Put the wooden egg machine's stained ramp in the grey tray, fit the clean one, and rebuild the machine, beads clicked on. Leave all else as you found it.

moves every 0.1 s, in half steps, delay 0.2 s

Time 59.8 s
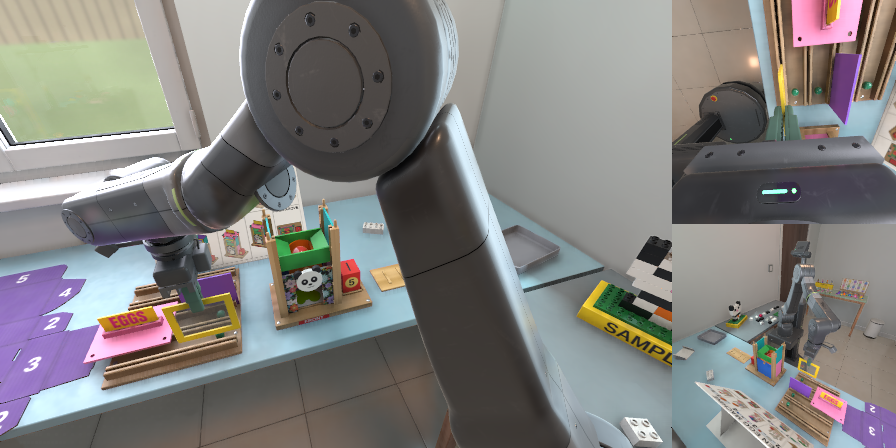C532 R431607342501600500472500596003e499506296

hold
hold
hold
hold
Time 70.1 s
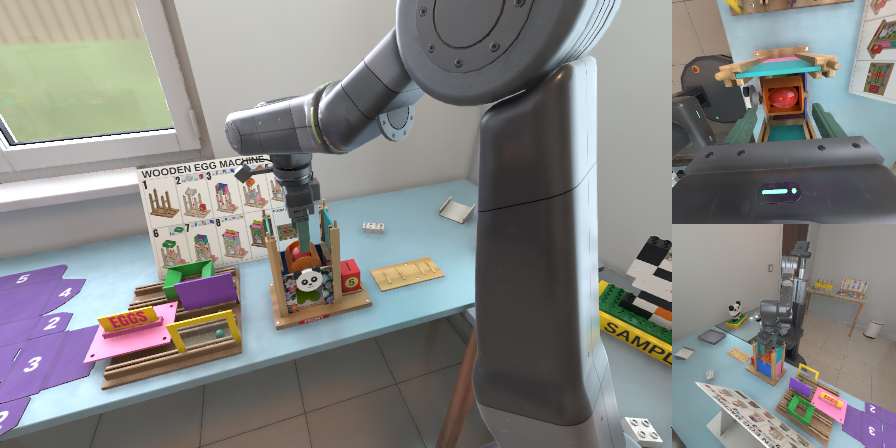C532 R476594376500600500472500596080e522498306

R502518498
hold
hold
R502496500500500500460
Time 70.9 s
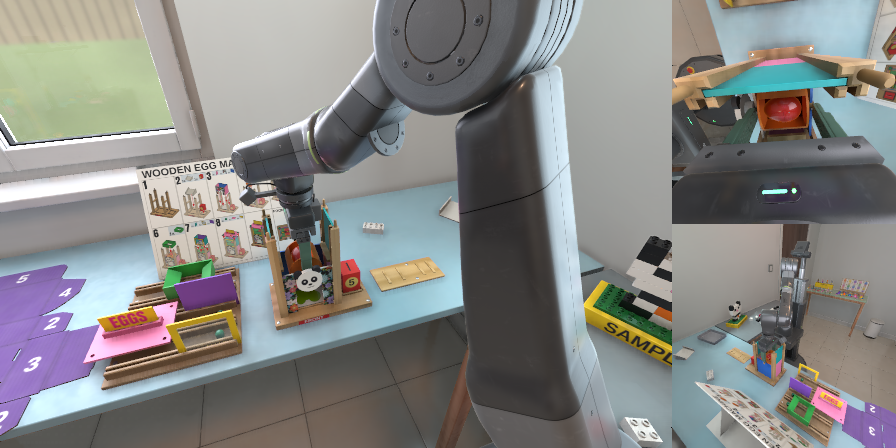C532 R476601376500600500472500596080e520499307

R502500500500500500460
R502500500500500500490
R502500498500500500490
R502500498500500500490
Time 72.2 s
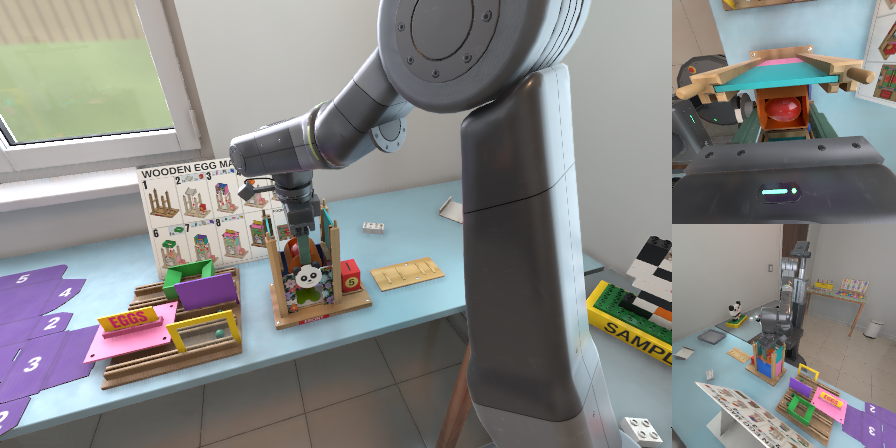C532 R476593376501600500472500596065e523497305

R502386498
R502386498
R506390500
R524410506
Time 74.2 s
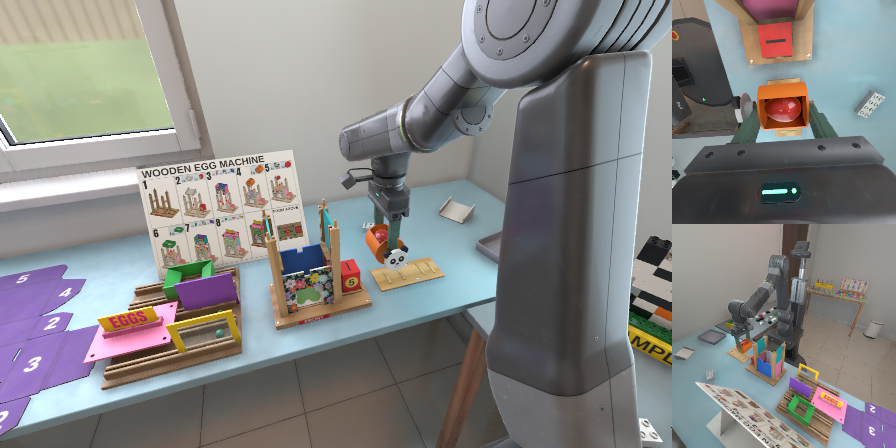C532 R527609392500600500472501596065e537498317

R514544501502500500515
R504522498
R500506498500500500500
hold
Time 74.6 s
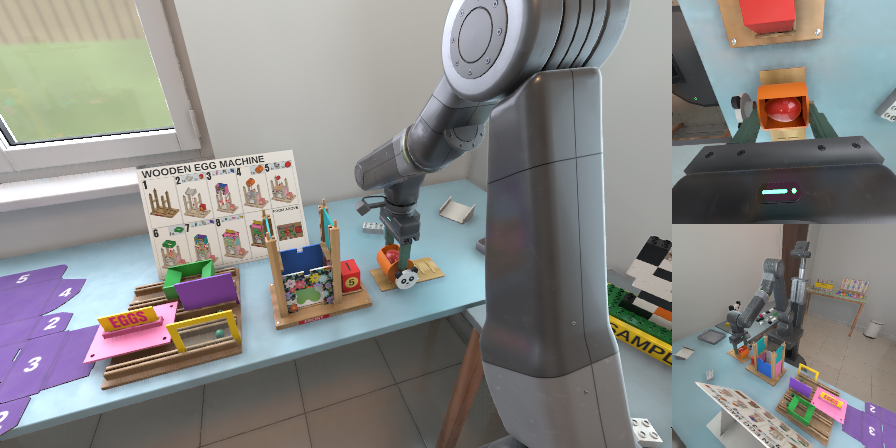C532 R530620393500600500472500596065e537501323

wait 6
R500498498
hold
hold
R500472498
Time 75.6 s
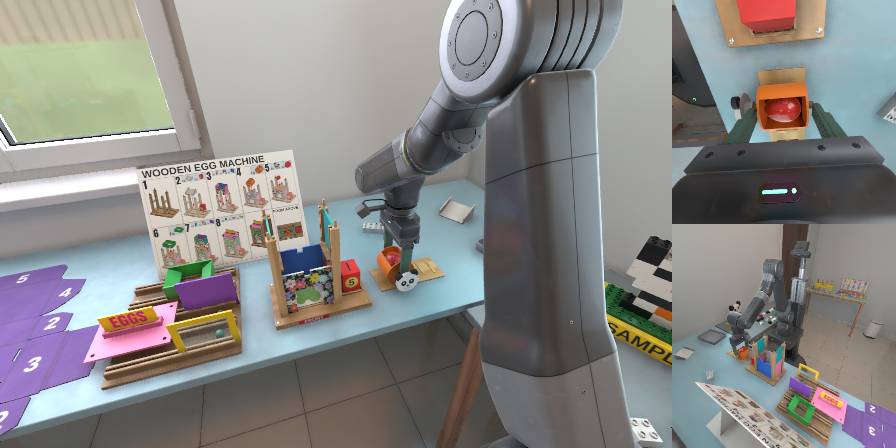C532 R530620393500600500472500596080e536501323

R496444496
R485420489
R469408484500500500460
R452408474500500500460
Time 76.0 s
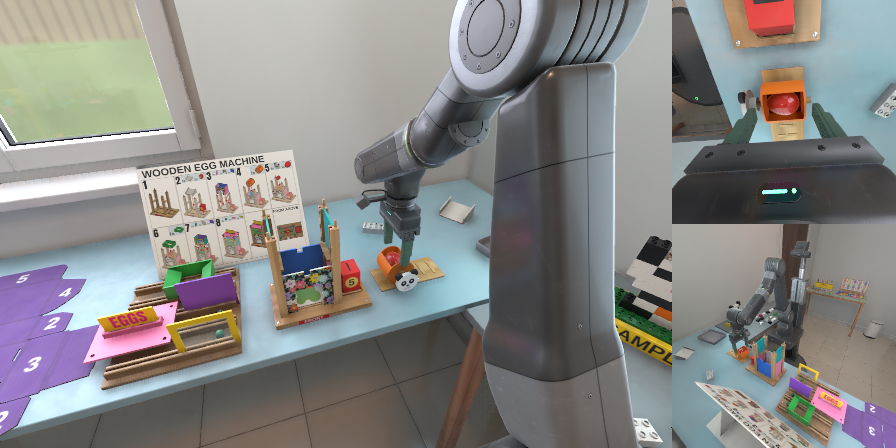C532 R529610392500600500472500596080e538498317

R441416465500500500460
R435422463
R433420463500500500460
R433420463498500502473
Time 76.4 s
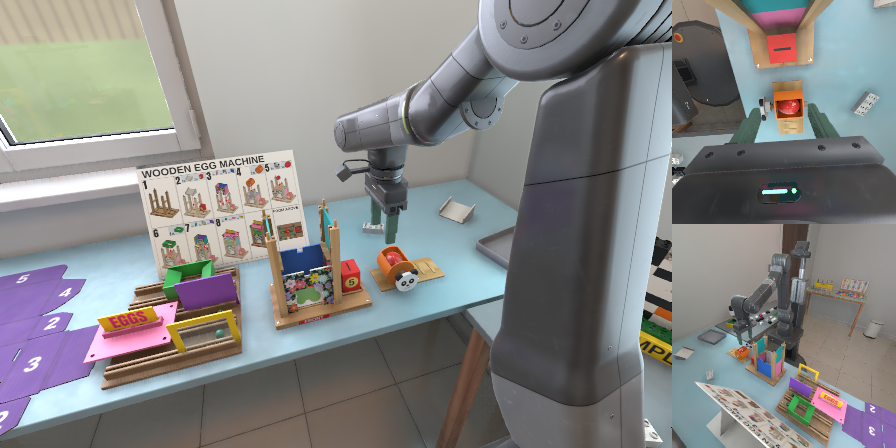C532 R517592386500600501472500596046e538494304

R433422463
R429428462
R423436458500500500500
R415454453
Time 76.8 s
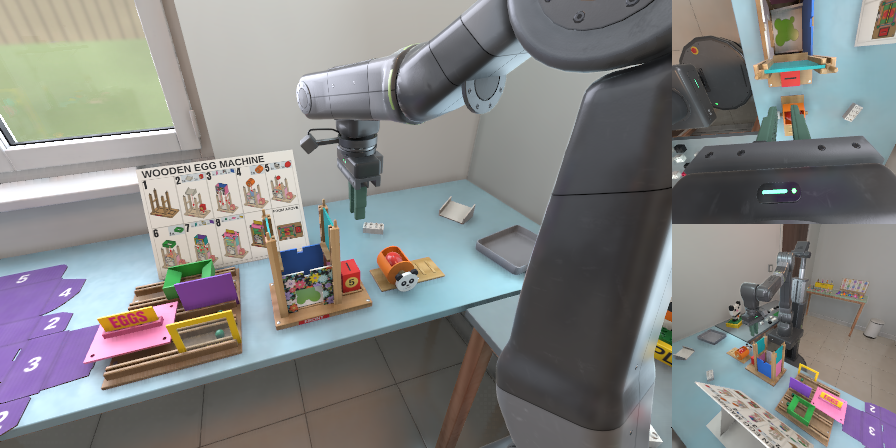C532 R500573377500600500472500596019e538492296

R413474453
R425502460
R442532467
R467568481
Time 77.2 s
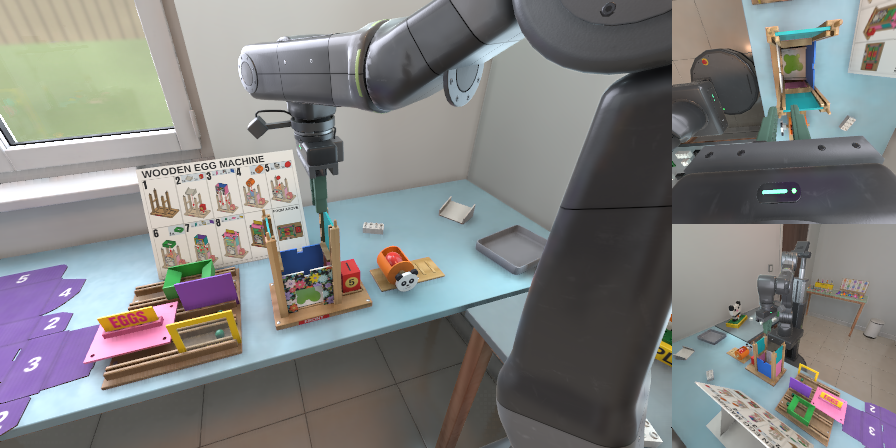C532 R484569368501600500472500596019e534492293

R489594493
R500606500
R502606500
R502596498
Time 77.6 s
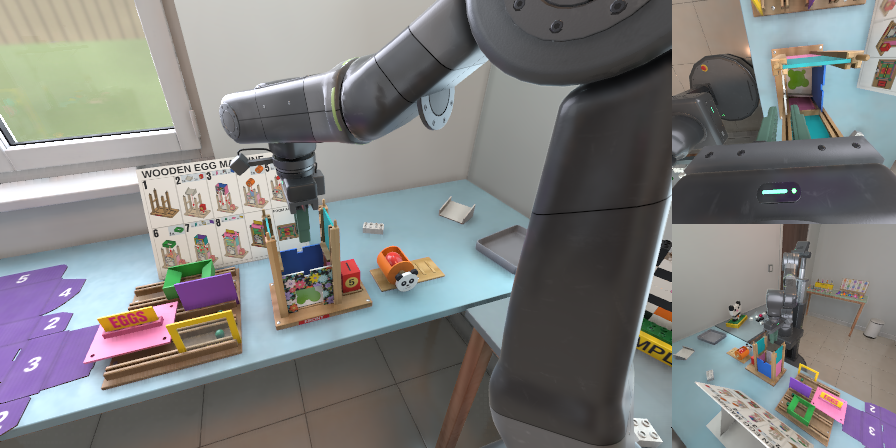C532 R479588366500600500472500596019e529494297

R502582498
R502560498
R502540500
R502518500
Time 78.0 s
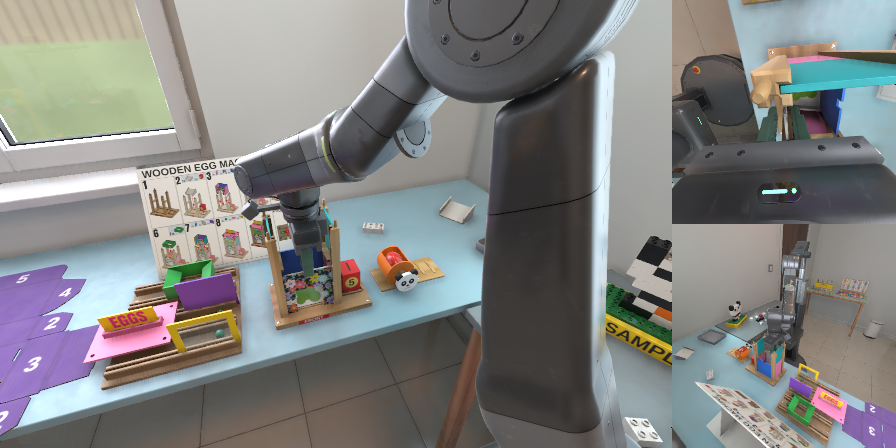C532 R479607366500600500472500596019e523496302

R502504500
hold
R502498498500500500481
hold
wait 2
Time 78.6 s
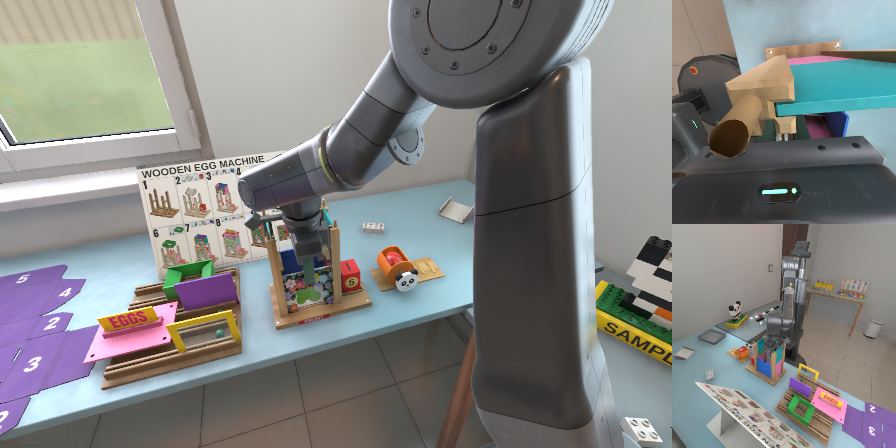C532 R480608366500600500472500596019e522497303

hold
hold
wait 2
R502482498
R502460498
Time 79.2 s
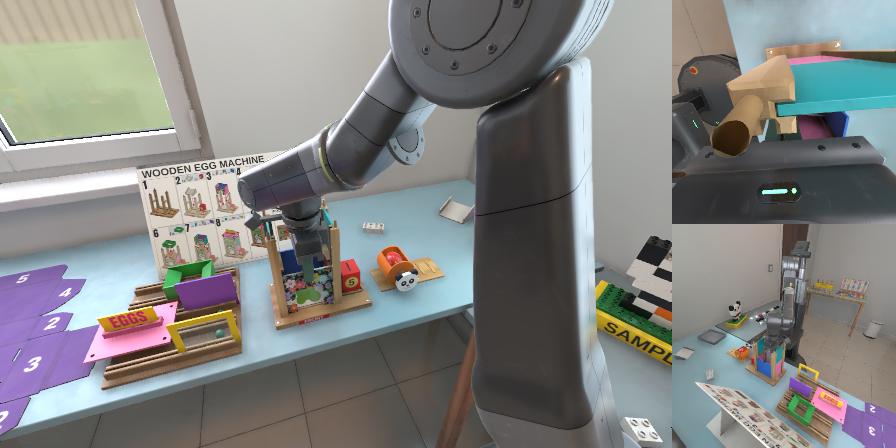C532 R480608366500600500472500596003e522497303

R500430498
R500408498
R502396500
R502394500
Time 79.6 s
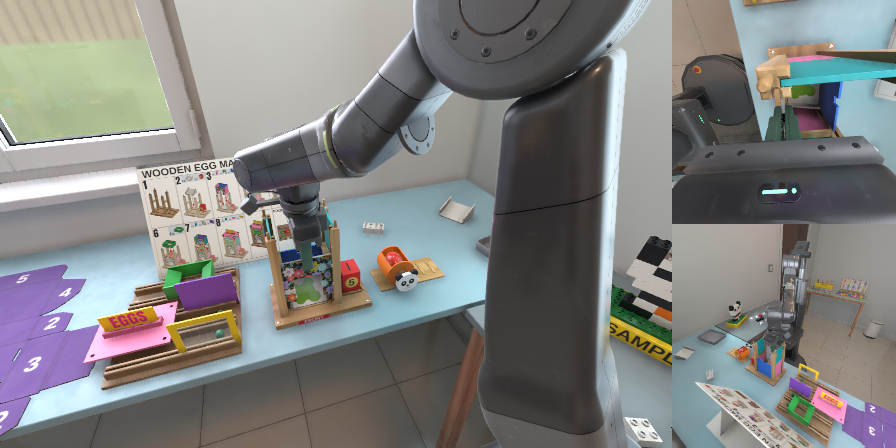C532 R480595366500600500472500596003e527494299

R500392498
R500392498
R502392498
R502394500
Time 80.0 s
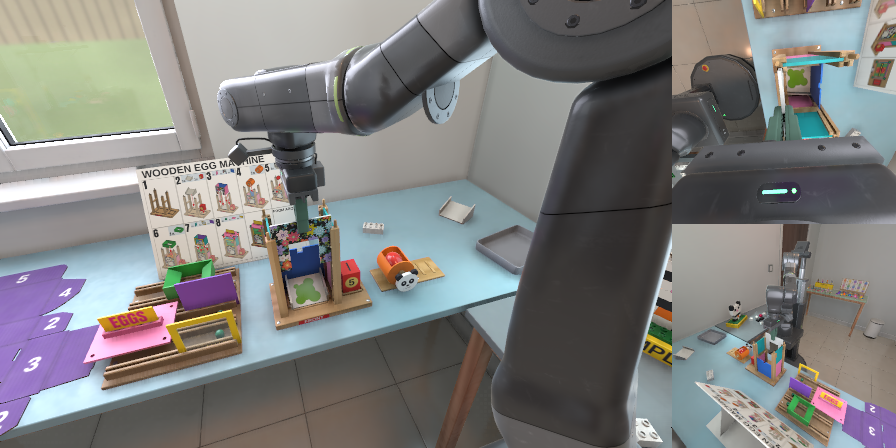C532 R479572366500600500472500596003e533492293

R502394500
R498398498
R482414495
R459436491
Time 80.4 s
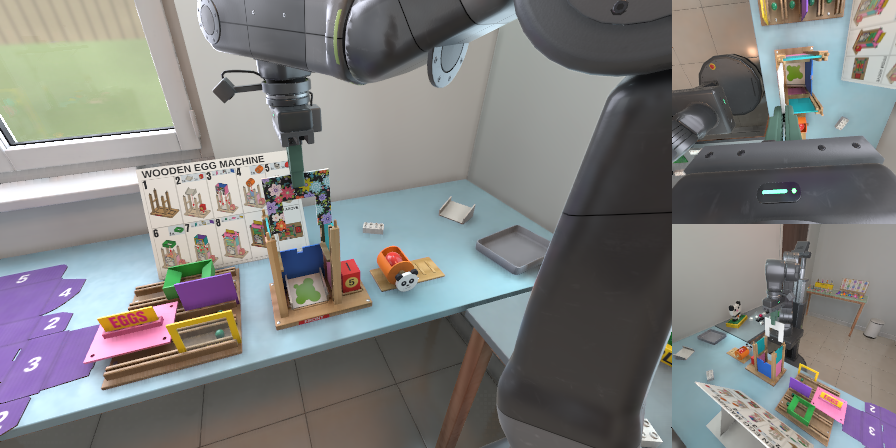C532 R479549366500600500472500596003e534492292

R429466484
R407490481
R399508478
R401522478
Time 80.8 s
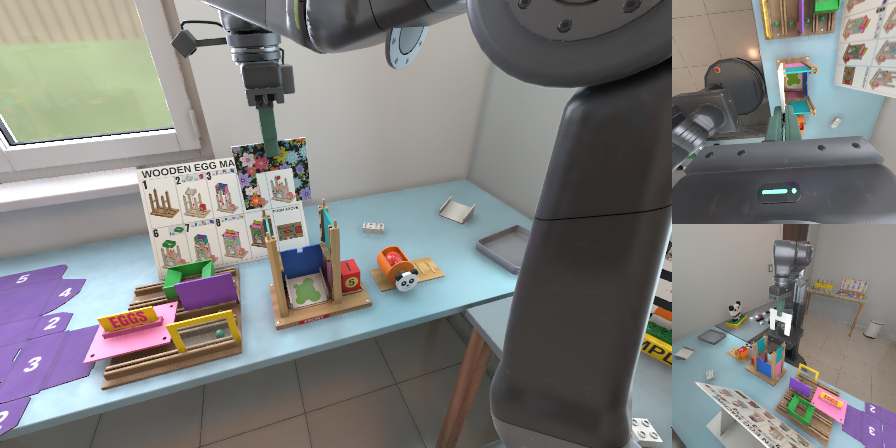C532 R465540363501600500472500596003e526494295

R413544481
R427568484
R447586488
R461594489
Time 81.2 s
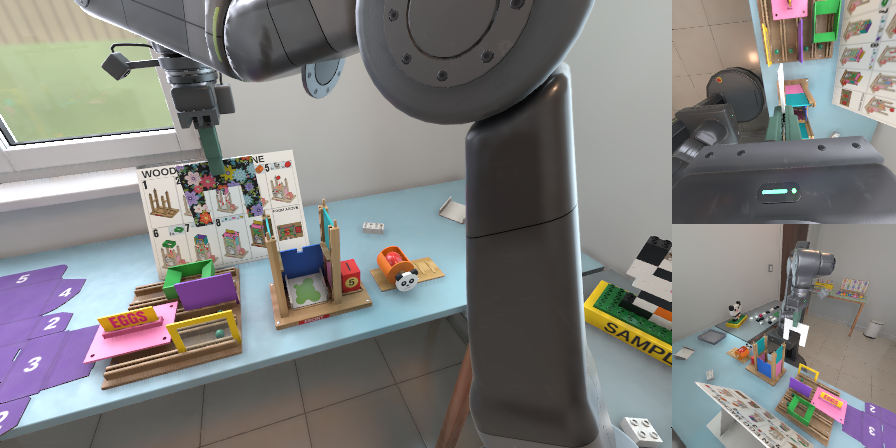C532 R444552359501600500472500596003e514498298

R469598491
R469598491
R469598491
R471598492
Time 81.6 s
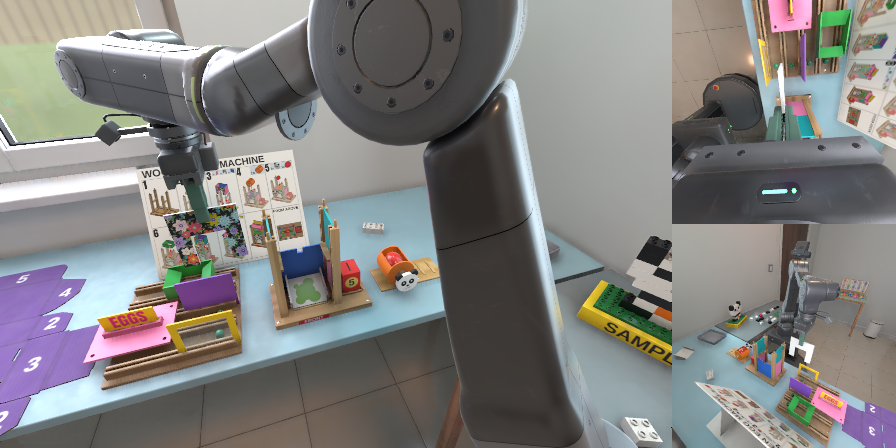C532 R438571357501600500472500596003e508501299

R471598492
R469596491
R472588494
R480578494
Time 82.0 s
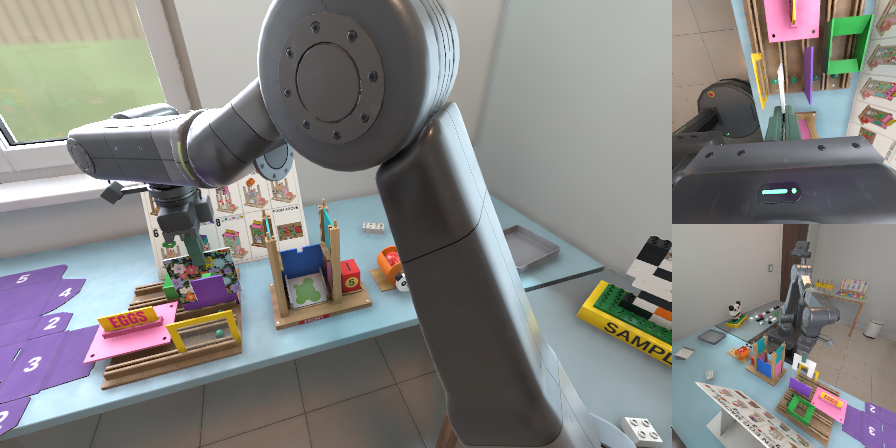C532 R429595356501600500472500596003e500506302

R490556497
R496536498
R500516498
hold
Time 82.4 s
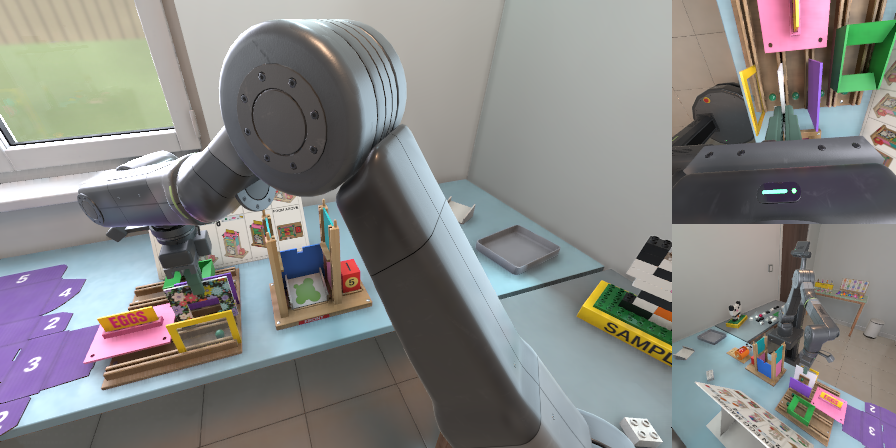C532 R427607355500600500472500596003e494510303

R502498498
hold
hold
hold
R504498500
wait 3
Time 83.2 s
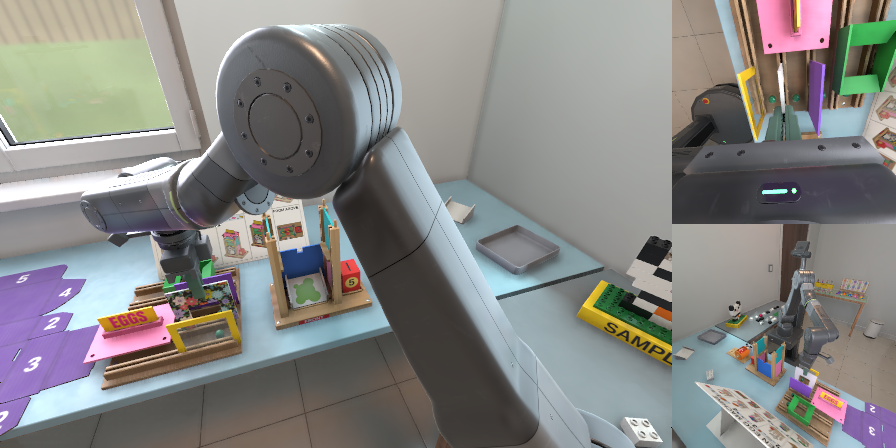C532 R427607355500600500472500596003e494511304

R502510498
R502520498500500500516
R502516498
hold
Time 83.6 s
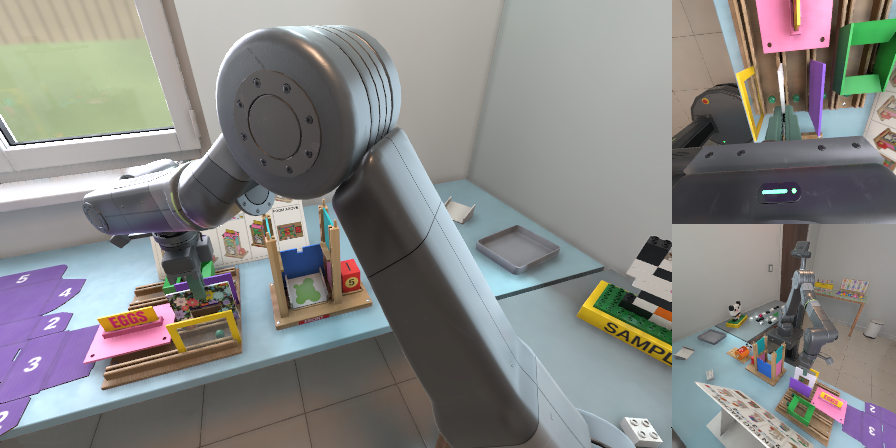C532 R427609355500600500472500596003e493511304

hold
hold
hold
hold
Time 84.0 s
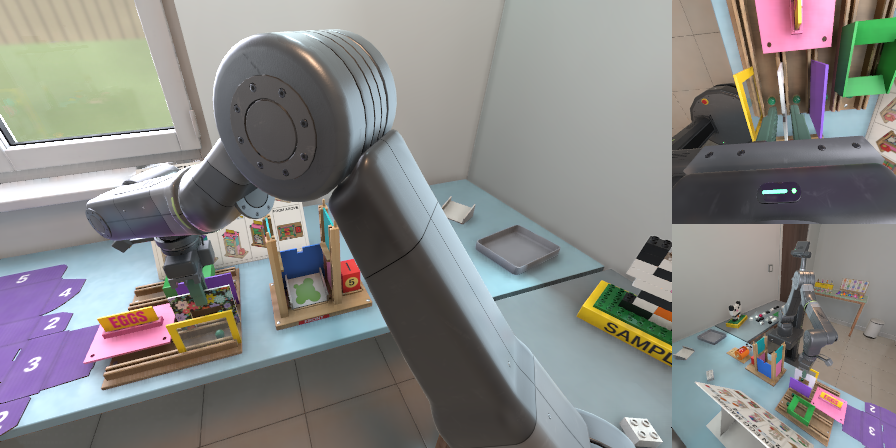C532 R427610355500600500472500596019e493511304

hold
R502474500
R504452498500502502500
R513448493500508504500
